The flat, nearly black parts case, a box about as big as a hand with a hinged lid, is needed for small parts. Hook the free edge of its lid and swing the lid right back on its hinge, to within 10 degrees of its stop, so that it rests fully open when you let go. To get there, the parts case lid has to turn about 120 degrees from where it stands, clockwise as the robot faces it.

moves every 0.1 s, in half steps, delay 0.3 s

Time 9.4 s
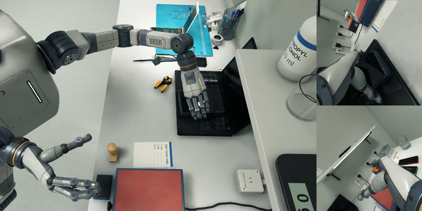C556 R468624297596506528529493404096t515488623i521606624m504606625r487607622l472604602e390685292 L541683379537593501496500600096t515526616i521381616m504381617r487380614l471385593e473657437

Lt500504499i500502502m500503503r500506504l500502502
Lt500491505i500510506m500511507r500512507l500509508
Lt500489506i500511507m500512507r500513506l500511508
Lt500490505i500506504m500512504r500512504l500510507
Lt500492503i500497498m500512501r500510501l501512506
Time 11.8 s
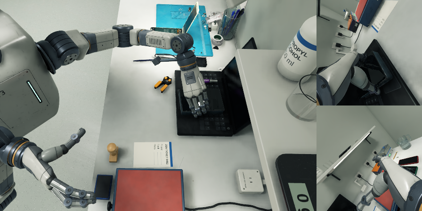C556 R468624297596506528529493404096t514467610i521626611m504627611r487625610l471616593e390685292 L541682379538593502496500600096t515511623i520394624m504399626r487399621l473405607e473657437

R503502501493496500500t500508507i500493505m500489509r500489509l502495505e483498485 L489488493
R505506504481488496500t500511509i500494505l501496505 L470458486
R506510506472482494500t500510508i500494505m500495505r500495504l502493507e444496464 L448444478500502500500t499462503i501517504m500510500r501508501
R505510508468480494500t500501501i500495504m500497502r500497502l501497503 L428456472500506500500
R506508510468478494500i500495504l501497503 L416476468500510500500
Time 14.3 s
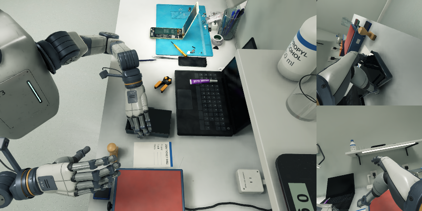C556 R472630304577527558558434453096t515475616i521618616m504619618r487619614l472616593e365666267 L493686360537593495512500599096t514510623i521393624m503398626r487399622l473404606e456669440

Lt502463503m501511500
R504502502493496497500 Lt501482504i501508503m501506501r501504501l500499499
R507504507481486496500 L502504499t500501500i500501500m500500501r500501500l500501500
R506508510472480497500 L502502499t500502500i500499499m500498500r500498500l500498499
R505508508468480494500 Lt500501500i500497498m500495499r500495500l499494497
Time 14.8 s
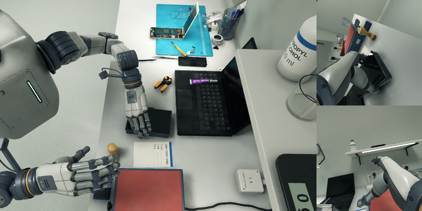C556 R472630304577527558558433454096t515475616i521618616m504619618r487619614l472616593e365666267 L493686360538592495512501599096t513510623i520393623m503398626r487398622l473403606e455669440

R507506507470480493500 Lt501504498i500491493m500489495r500487496l499489495
R507506507470480493500 Lt502512492i501484487m500485492r501490495l499482488
R507508507469480496500 Lt503512491i501490492r501492495
R506508510469480496500 Lt500508494i501497498r500493495
R505506508476484496500 Lt501501500i500503503m501498499
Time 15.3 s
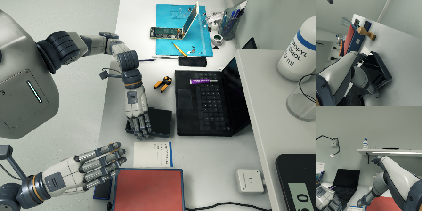C556 R473632307569538562560422480096t515475615i521618616m504619618r487619614l472616593e365647259 L493687360537593495512500599096t513518621i520388621m503392624r487392621l473402605e456669440

R502504503487492499500 Lt499498502
Lt501498501i500502502
Lt501497501
hold
R502502506494496499500 L507478503t500492505i500512507m500512507r500511507l499515509
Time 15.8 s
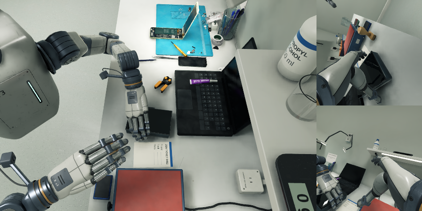C556 R475634309562549561558419507096t515475615i521618616m504619618r487619614l472616593e369628257 L493687360537593495512500599096t514527615i521381616m504381618r487381614l473389598e456669440

R510506515482488497500 L519440507t500488507i500513508
R515510519472482494500 L526424512498498504500t500489506i500514507m500513506r500511506
R516510521470480493500 L524438520491498508500t500489504i500513503m500512502r500511503l500511503
R514510522471480495500 L520458525484496515500t500486502i500511501m500511500r500511501l500513502
R514510522469480496500 L515476524477494519500i500512500m500512500r500513500l500512501
R514510522468480494500 L513488520474494523500t500491500i500511500m500512500r500512500l500508499
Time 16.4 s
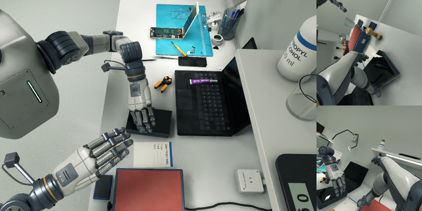C556 R476635311558555560555419521096t515475615i521618616m504619618r487619614l472616593e373623258 L496677361536593495512501599096t515515622i521394624m504393625r487392620l472405607e463665439

R514510522470480493500 L510494520473494524500t500487500i500512500m500512500r500512500l500509499
R514510522471480495500 L509496522473494524500t500487500i500512500m500512500r500512500l500504500
R514510522469480496500 L511498524473494524500t500487500i500512500m500512500r500512500l500504500
R512508523468480494500 L510500527473494524500t500489500i500512500m500512500r500512500
R513508525470480493500 L511502529473494524500t500489500i500505500m500505500r500510500
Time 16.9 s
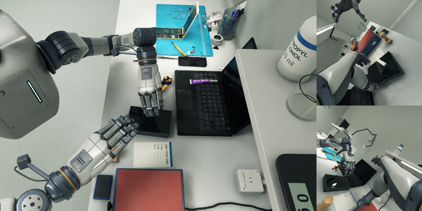C556 R480638317551568552543427553096t515475615i521618616m504619618r487619614l472616593e384613262 L500670367519595476505523597068t515497624i521414625m504413625r487412622l473424609e459671437

R513508525470480493500 L510504527473494524500t500492500i500504500m500505500r500505500
R513508525471480495500 L508506523473494524500t500497500r500503500
R512508526471480495500 L507506522474494526500t500501500m500501500
R512510526468480494500 L507506519476494525500t500495499i500504499m500502499
R497498492508506502500 L500500500500500500500t500489498i500506499m500503499
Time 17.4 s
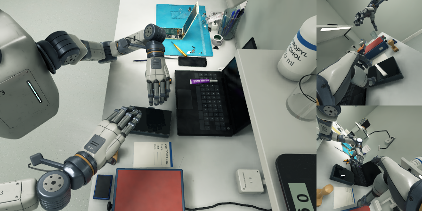C556 R483641323546579540528444578096t515475615i521618616m504619618r487619614l472616593e394604269 L502670373500588453492547588036t515479624i521428625m504427625r487428622l473427609e453677434

Lt501487497i500507498m500504499
Lt501490498i500504499m500503500
Lt500494499
R501500502500500500500
Lt499512503i500493502m500497501
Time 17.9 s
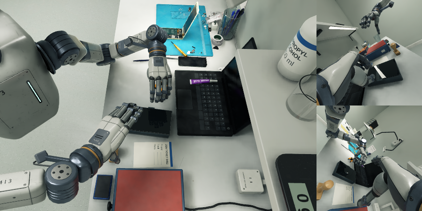C556 R484642325545582536523450584096t515475615i521618616m504619618r487619614l472616593e397602271 L502670374496584447487553584020t516469623i521436624m504432624r487430622l473427609e451679433

Le493480523
Le488464541
Le487456544
Le490456540
Le490456537
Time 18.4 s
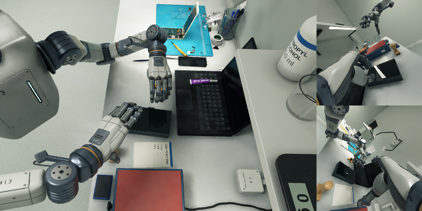C556 R484642325545582536523450584096t515475615i521618616m504619618r487619614l472616593e397602271 L502670374496584447487553584026t515472624i521432625m504431625r487430622l473427609e451677435

Le493456533
Le493454530
Le495452527
Le497458521
hold
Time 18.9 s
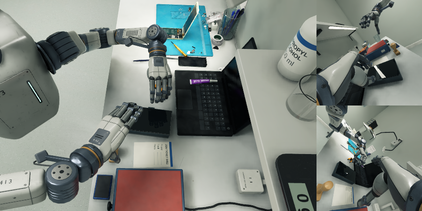C556 R484642325545582536523450584096t515475615i521618616m504619618r487619614l472616593e397602271 L502670374496585447487552584030t515476625i521430626m504430625r487430622l473427609e448666445

hold
R501502502497498499500 L501500502498500501500
R503502512487492499500 L504506510488500510500e495526489
R508504523476484496500 L507512519475498520500e493542481
R509506530471482495500 L508516521470498524500
